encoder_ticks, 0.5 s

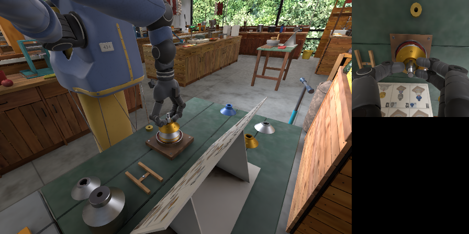R joints 116 35 -119 124 -68 10 90, 627 -148 111, -1 0 -100, 8 100 0, 24, tips 0 -24 159, 15 22 160, -15 22 160. Torso joints 627. Base. Camera 977 -547 452, -53 67 -52, 80 60 -3
3365,2444,697,3454,1276,2166,3075,24,0,-24,159,15,22,160,-15,22,160,627,0,0,2048

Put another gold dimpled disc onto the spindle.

3357,2441,687,3453,1286,2154,3075,9,0,-18,156,15,17,158,-15,18,158,628,0,0,2048
